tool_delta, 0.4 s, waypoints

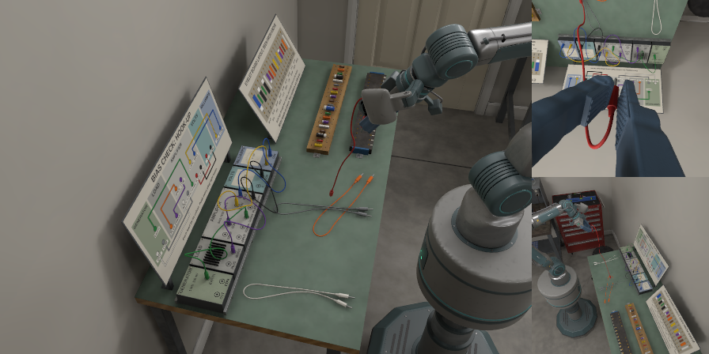R 188 762 857, -50 85 19, -49 -9 -87, 10. Base. Camera 1328, -4 73 68, 100 5 0

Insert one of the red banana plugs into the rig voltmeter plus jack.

R534504582506508494490 B500501500
